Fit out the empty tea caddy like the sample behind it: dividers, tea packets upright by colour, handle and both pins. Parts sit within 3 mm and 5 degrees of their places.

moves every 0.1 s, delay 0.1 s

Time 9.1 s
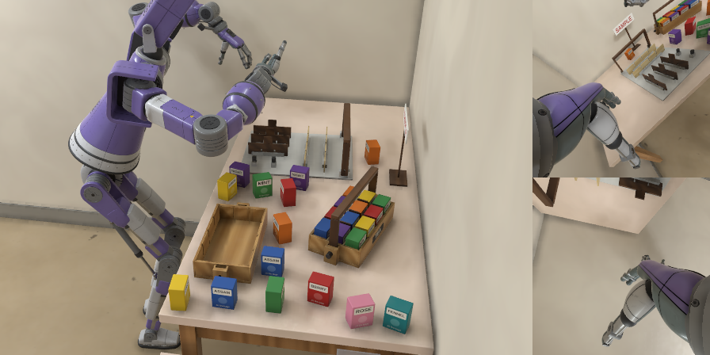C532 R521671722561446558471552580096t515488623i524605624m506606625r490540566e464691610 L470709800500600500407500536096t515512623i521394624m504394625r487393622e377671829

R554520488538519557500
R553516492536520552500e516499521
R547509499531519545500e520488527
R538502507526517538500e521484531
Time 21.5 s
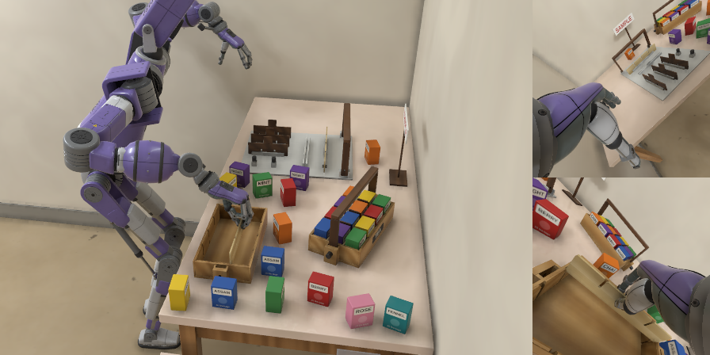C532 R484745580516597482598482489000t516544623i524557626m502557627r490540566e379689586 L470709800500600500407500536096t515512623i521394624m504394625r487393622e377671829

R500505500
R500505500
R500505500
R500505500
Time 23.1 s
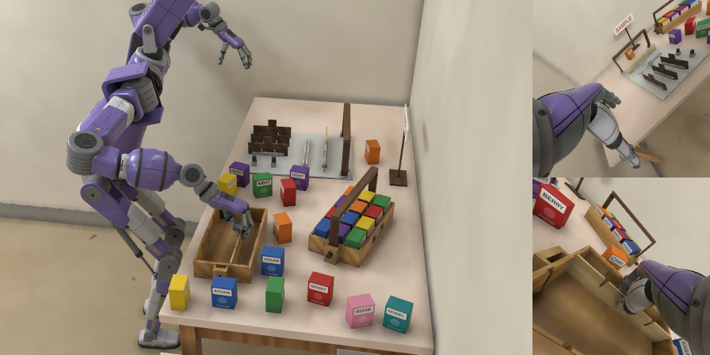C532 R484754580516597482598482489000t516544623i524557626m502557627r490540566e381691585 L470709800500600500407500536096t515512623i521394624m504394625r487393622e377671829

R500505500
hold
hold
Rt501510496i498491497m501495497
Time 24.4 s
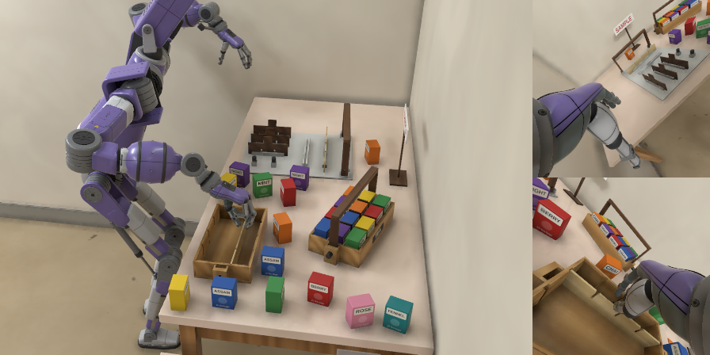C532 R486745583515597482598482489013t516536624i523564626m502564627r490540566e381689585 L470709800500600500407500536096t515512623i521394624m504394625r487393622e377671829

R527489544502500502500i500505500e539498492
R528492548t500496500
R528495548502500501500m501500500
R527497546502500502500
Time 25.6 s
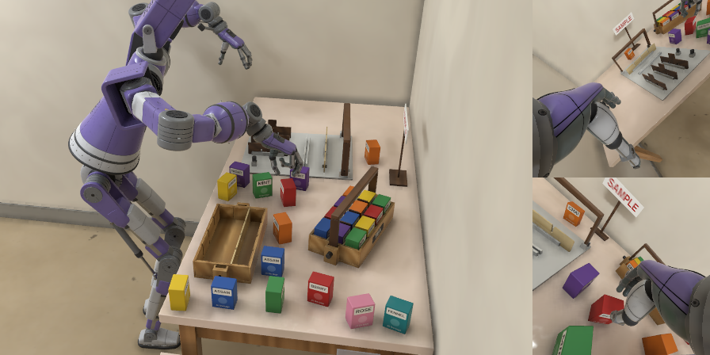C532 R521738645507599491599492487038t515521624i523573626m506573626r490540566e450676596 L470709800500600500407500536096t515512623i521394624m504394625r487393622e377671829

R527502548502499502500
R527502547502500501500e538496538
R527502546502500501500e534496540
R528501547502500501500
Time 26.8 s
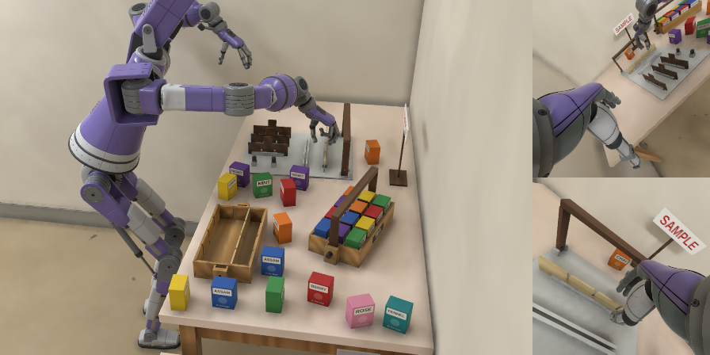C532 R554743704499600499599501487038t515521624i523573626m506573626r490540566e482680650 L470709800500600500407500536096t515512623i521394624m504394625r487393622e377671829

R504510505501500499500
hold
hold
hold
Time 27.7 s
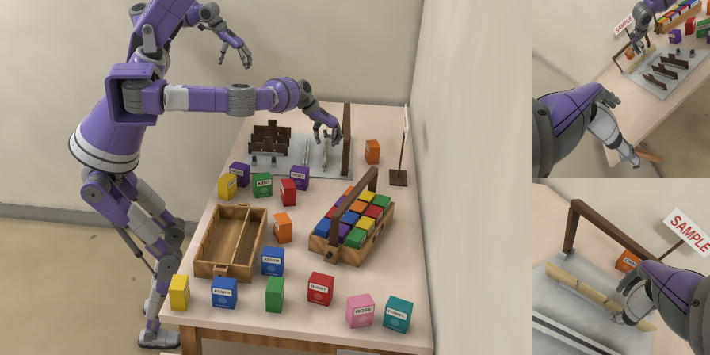C532 R557747708500600500599500487038t515521624i523573626m506573626r490540566e483684655 L470709800500600500407500536096t515512623i521394624m504394625r487393622e377671829

hold
R500507500500499500500t500503500i500497500m500496500
R499513501t500509500i500491500m500491500
R499516501t500504500i500496500m500497500
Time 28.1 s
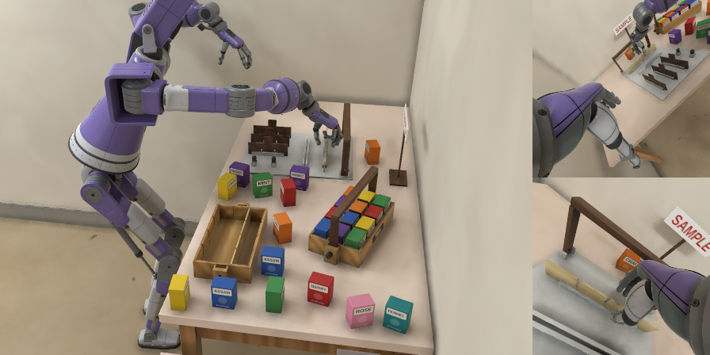C532 R557750708499600500599501488032t515523624i523570626m506570626r490540566e483685655 L470709800500600500407500536096t515512623i521394624m504394625r487393622e377671829

R500514500t501511498i500495499m500495498r500500498
R500510500t500501500i500497500m500497500r499500500
R500504500t500503500i500495500m500495500
Rt499501501m500496501r500500501
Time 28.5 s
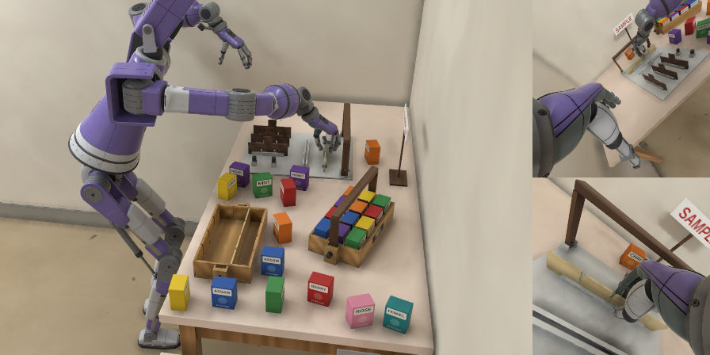C532 R557754708500600500599500488020t515529624i523565625m506565625r490540566e483688656 L470709800500600500407500536096t515512623i521394624m504394625r487393622e377671829

Rt500503499m500498499
Rt501518494i499491497m500491496r500500498
Rt500501500i500499500m500499500r500500499
Rt500503502i498493500m498493501
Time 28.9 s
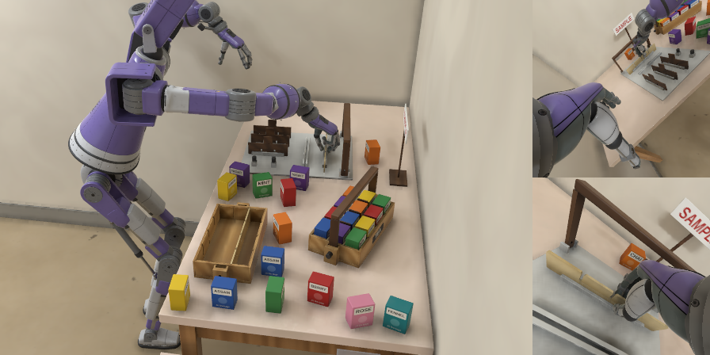C532 R557754708500600500599500488005t516539622i523558624m506559623r490540565e483688656 L470709800500600500407500536096t515512623i521394624m504394625r487393622e377671829

Rt500504502i498493499r500500501
Ri498493499
Rt501506499i499496499
Rt501509497i499495499
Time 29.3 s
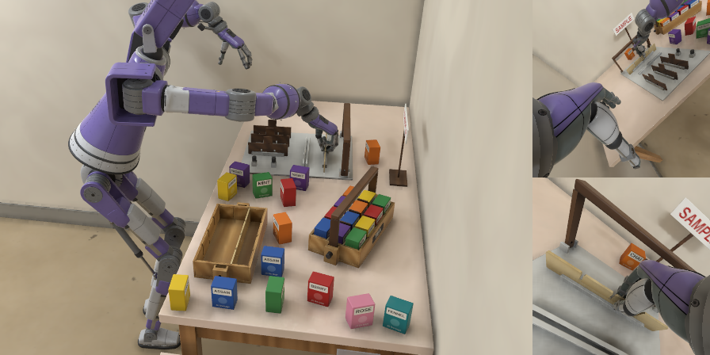C532 R557754708500600500599500488001t515539625i521555625m504555626r490540566e483688656 L470709800500600500407500536096t515512623i521394624m504394625r487393622e377671829

Rt502512495i499492498m500498499
Rt502515493i499491497m500497498
Rt502517492i500489496m501496498
Rt503519491i500486494m501495497
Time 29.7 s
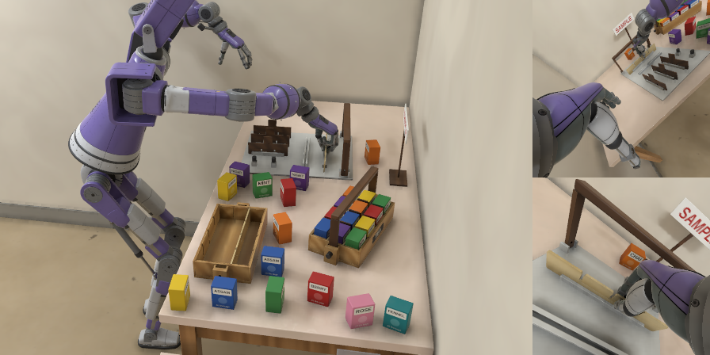C532 R557754708500600500599500488000t515541624i520555625m504555625r490540566e483688656 L470709800500600500407500536096t515512623i521394624m504394625r487393622e377671829

Rt503521491i500485494m501494498
hold
hold
hold
Rt498505499i497497498m499499499
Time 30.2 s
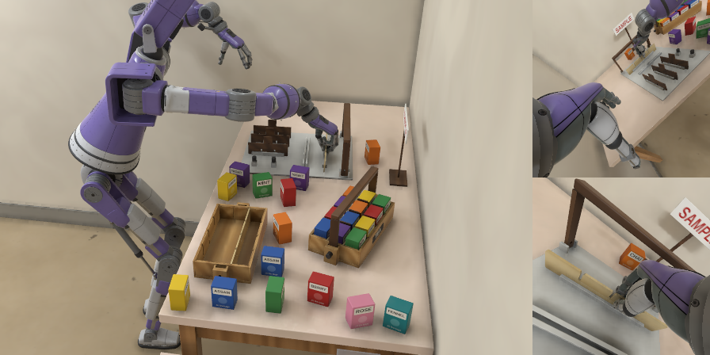C532 R557754708500600500599500488000t517541624i524554625m505555626r490540566e483688656 L470709800500600500407500536096t515512623i521394624m504394625r487393622e377671829

Rt497507499m498499499
R499500501t497510498m498498498
Rt498513496i497494497
Rt499515494i497491496m500496498
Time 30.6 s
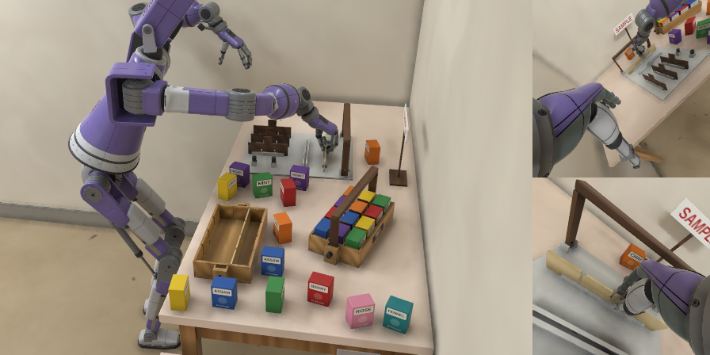C532 R556754708500600500599500488000t515541625i522556625m502556626r490540566e483688656 L470709800500600500407500536096t515512623i521394624m504394625r487393622e377671829

Rt500515493i498487495m502494498
hold
hold
R499487499t500504498i502494498m501497499
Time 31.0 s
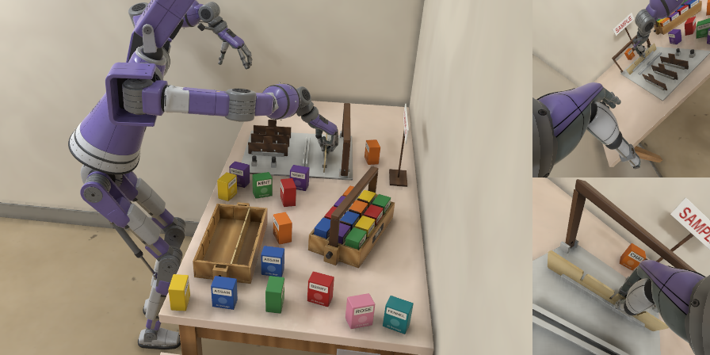C532 R556754708500600500599500488000t513541624i519555625m503556626r490540566e483688656 L470709800500600500407500536096t515512623i521394624m504394625r487393622e377671829

R498474497t501507497i502492497m501497499e500482492
R492464489t502509496i501490496m501496498e499475480
R485463478t503513495i500488495m501495498e496475467
R480468467501501501500t503517494i500488495e492478457
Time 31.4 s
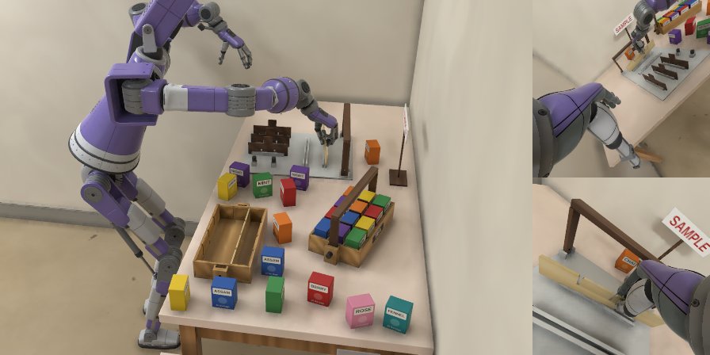C532 R554743705500600500599500488000t514539624i521553624m505555626r490540566e482679647 L470710801500600500407500536096t515512623i521394624m504394625r487393622e377671829

R476475460t504520493i499487495m500494498e486480450
R472482456
R472486455
R471489454500501501500
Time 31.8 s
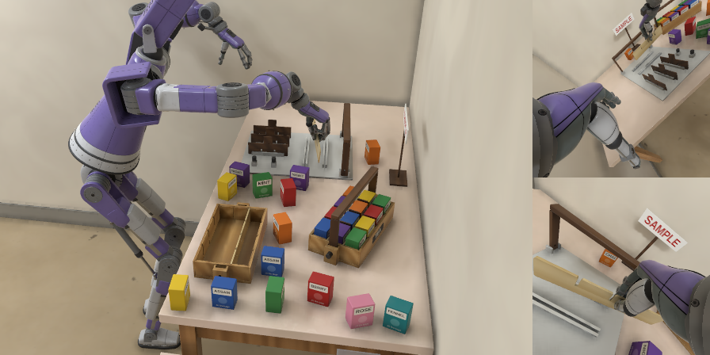C532 R545734690500600501599500487000t515540624i523553625m505555626r490540566e477673631 L470709800500600500407500536096t515512623i521394624m504394625r487393622e377671829

R471493454t501506498i498499498m499498498
R470494453t501509497i498500499e468496456
R470495453501501500500t502512496i498500499m498496497e463497456
R470496453t503514494i498495497m499495496e460501459
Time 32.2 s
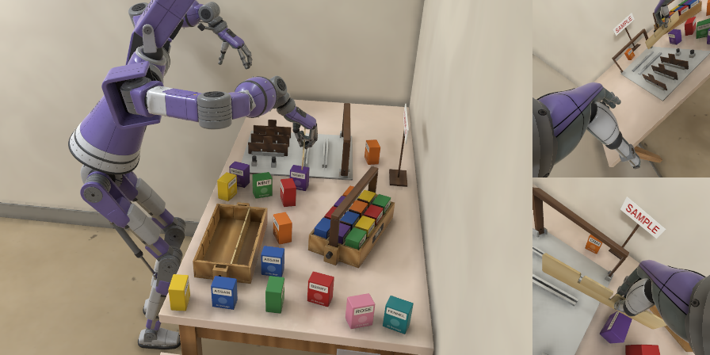C532 R533730670500600501599500486000t515540624i521555625m504556626r490540566e465672611 L470709800500600500407500536096t515512623i521394624m504394625r487393622e377671829

R470499454t503515493i499490496e458505462
R471497453t503516492i500487495m501495497
R470501454
R470499453500501501500
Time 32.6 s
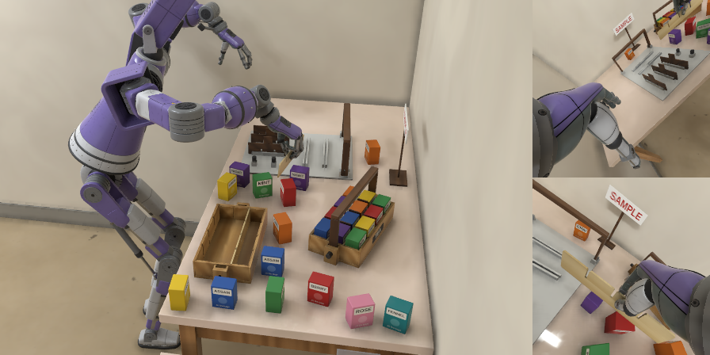C532 R518729647500600502599500485000t515542623i519557625m502555624r490540566e441675591 L470710800500600500407500536096t515512623i521394624m504394625r487393622e377671829

R471500454500501501500t500502500i502492498m502499502
R471501454t500503501i502492499m502497502
R471502454500501500500t500505501m502496501
R471502454t501510499i500491498m502495500
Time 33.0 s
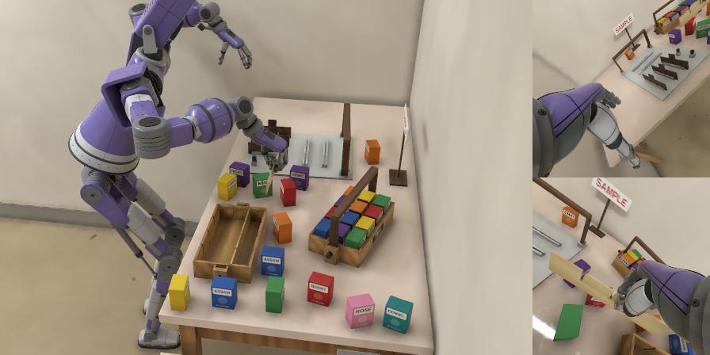C532 R507729630500600502599500485001t515539624i522554625m504555626r490540566e424679584 L470709800500600500407500536096t515512623i521394624m504394625r487393622e377671829

R470502453t502515496i498490496m501495498
R471503454t502518492i497492496m500495496
R471503453501501500500e452514504
R471504454t500505496i499500499m498500498e455514506
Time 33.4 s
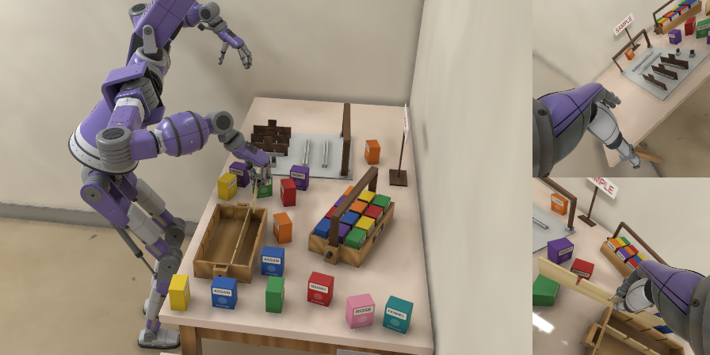C532 R494730610500600502599500484000t515539626i522553625m506555627r490540566e401685581 L470709800500600500407500536096t515512623i521394624m504394625r487393622e377671829

R470505454t500507495m498499498e460514509
R470506453500501501500t501509493i500497498m498499497e464513510
R472506455t502512493i500494497m499498497e469510510
R473510458t503514494i499490496m500497498e475506509
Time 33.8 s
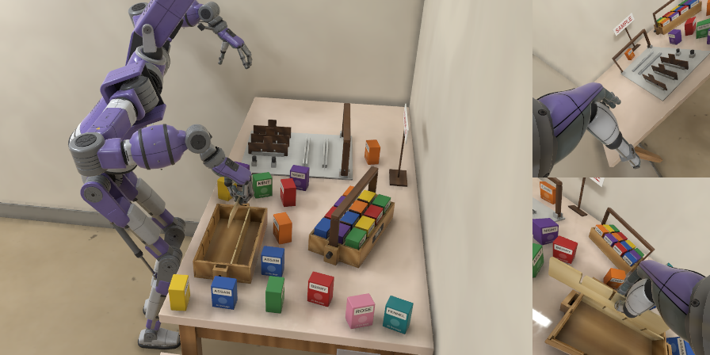C532 R482732589501600503598500483000t515541622i521556625m503556625r490540566e383691585 L470709800500600500407500536096t515512623i521394624m504394625r487393622e377670829

R475512462t503515496i499487495m501495500e480505508
R485513476500501500500e490505505
R493516488
R498511496i500495499m502498500
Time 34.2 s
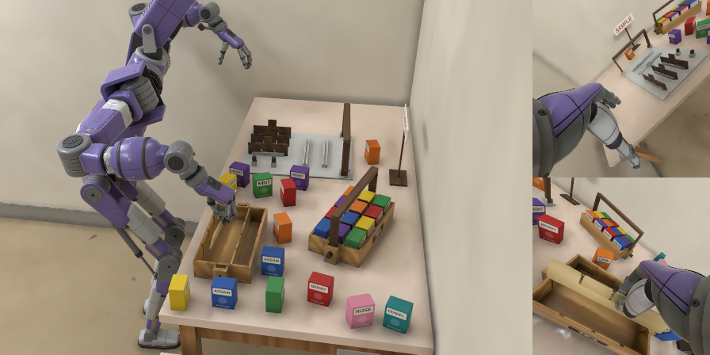C532 R472737574500600504598500482000t515542623i521555625m503556626r490540566e375694588 L470709800500600500407500536096t515512623i521394624m504394625r487393622e377671829

Ri500492498m502497499
Ri500488496m502496498
Ri499485494m501493496
R500498500m500491495
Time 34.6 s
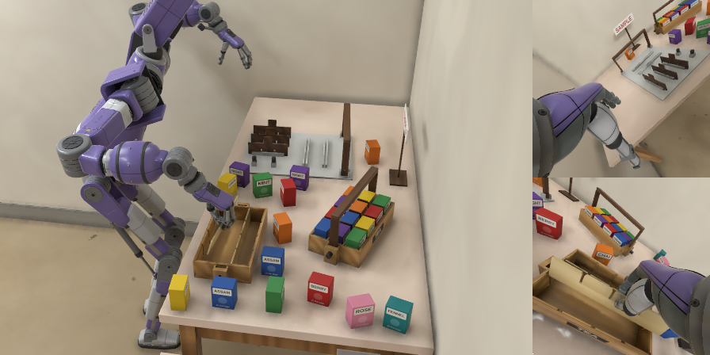C532 R471740573500600504598501482000t516543623i522557626m505557626r490540566e374694588 L470709800500600500407500536096t515512623i521394624m504394625r487393622e377671829

R500490500t502514494m499490494
R500483501500500499500
R499488501501499494500
R498498499502497489500
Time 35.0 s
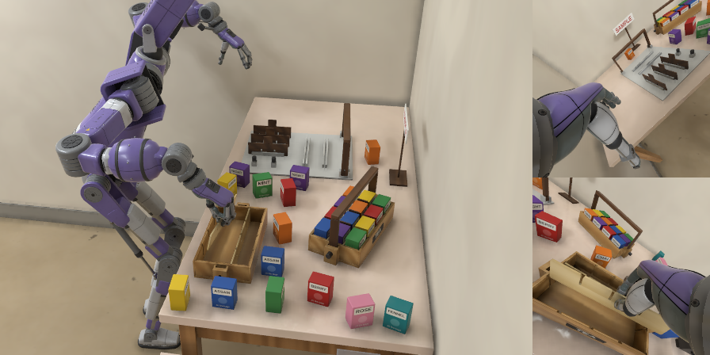C532 R471735573502600504598499482000t516542623i522555626m504555625r490540566e373694589 L470709800500600500407500536096t515512623i521394624m504394625r487393622e377671829

R497505498504496483500e481523515
R496509498505495480500e480531519
R497511499504496484500
R498511500502498491500
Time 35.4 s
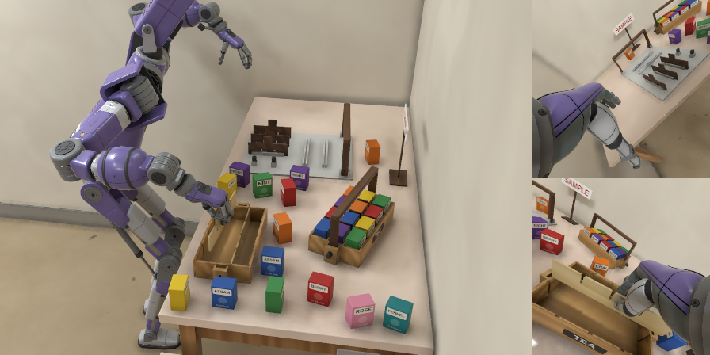C532 R471737573523597509597479487000t516541623i522555626m503554624r490540566e367702594 L470709800500600500407500536096t515512623i521394624m504394625r487393622e377671829

R500506500
hold
hold
hold
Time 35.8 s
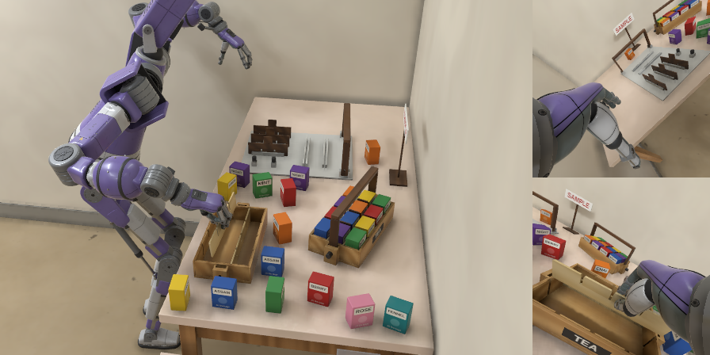C532 R471739573530595511595471488000t516541623i522555626m503554624r490540566e365706597 L470709800500600500407500536096t515512623i521394624m504394625r487393622e377671829

R500500500501500500500
R501501500502499502500
R501501499503499503500
R501501499503499503500
R501501499503499503500
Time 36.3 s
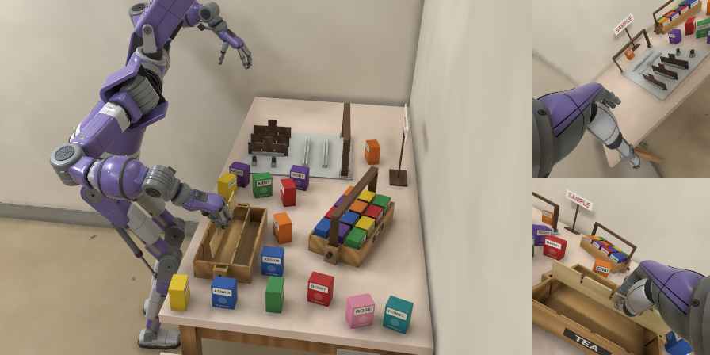C532 R471740573528595514596474488000t516541623i522555626m503554624r490540566e366706595 L470709800500600500407500536096t515512623i521394624m504394625r487393622e377671829

R501501499503499504500
R501501499503499504500
R501501500503499503500
R500503500502499502500
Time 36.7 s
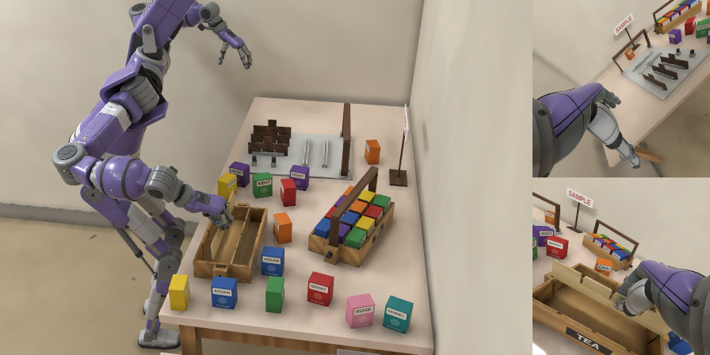C532 R471740573523596519597479488000t516541623i522555626m503554624r490540566e369704593 L470709800500600500407500536096t515512623i521394624m504394625r487393622e377671829

R500504500
R500505499
R500505499
R500504499
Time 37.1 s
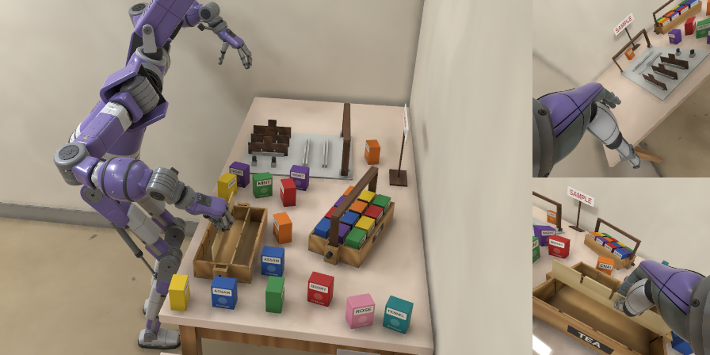C532 R471742573521596521598481489000t516541623i522555626m503554624r490540566e370704593 L470709800500600500407500536096t515512623i521394624m504394625r487393622e377671829

R500503499
R500502500499500501500
R500502501
R500502501498500500500
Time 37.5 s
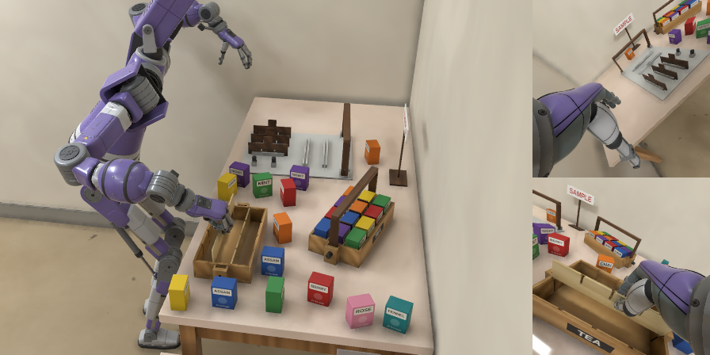C532 R471743572520596520598482489000t516541623i522555626m503554624r490540566e370704593 L470709800500600500407500536096t515512623i521394624m504394625r487393622e377671829

R500502501498500500500
R500503501
R501504501
R500505500
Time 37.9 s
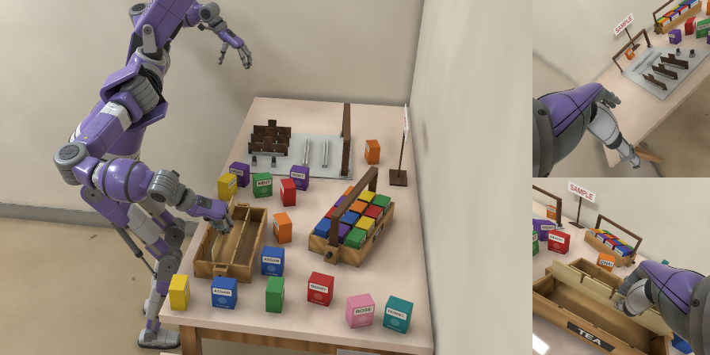C532 R471744573520596518598482489000t516541623i522555626m503554624r490540566e370703593 L470709800500600500407500536096t515512623i521394624m504394625r487393622e377671829

R500505500
R500505500
R500505500
R500505500
